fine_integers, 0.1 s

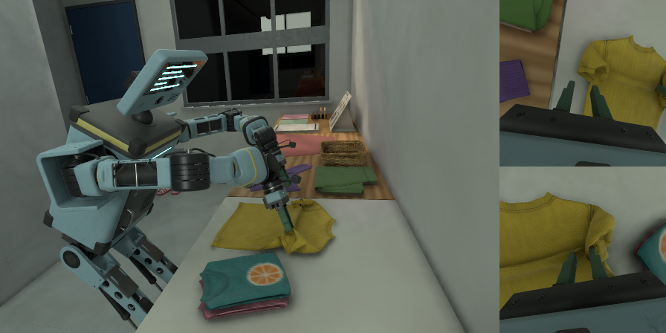R 623 -70 51, 37 -30 -88, -6 -95 29, 25. L 593 211 86, 42 -20 -88, -5 -98 20, 31. Base. Camera 724 -956 556, -22 92 -31, 97 21 -7
62316,-7030,5059,27822,-75,5495,2456,59300,21079,8577,28634,-147,6416,3051,0,0,0

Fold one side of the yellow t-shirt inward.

62089,-7362,6769,28196,-72,5645,2756,59268,21062,8566,28637,-147,6415,3051,-14,-12,1
